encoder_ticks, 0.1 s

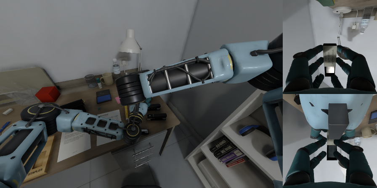R joints 124 12 -106 113 70 -87 21, 491 -5 249, 76 -14 -63, 18 98 0, 18, tips 18 -17 131, 19 17 131, -19 17 131, -19 -18 131. L joints 77 26 -105 121 -23 -88 11, 522 -4 195, 98 -19 3, 19 98 1, 29, tips 19 22 131, 19 -23 131, -19 -22 131, -19 23 131. Torso joints 586. Base. Head 0 42. Camera 137 0 543, 74 0 -67, 0 -100 0
3460,2186,845,3330,2840,1055,2289,18,18,-17,131,19,17,131,-19,17,131,-19,-18,131,2926,2348,851,3424,1784,1047,2173,29,19,22,131,19,-23,131,-19,-22,131,-19,23,131,586,0,0,2048,2049,2525

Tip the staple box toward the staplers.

3466,2165,817,3355,2778,1038,2344,18,18,-18,131,19,17,131,-19,17,131,-19,-17,131,2917,2335,825,3383,1700,1046,2208,14,19,16,129,18,-14,129,-20,-13,128,-20,15,128,586,0,0,2048,2050,2525
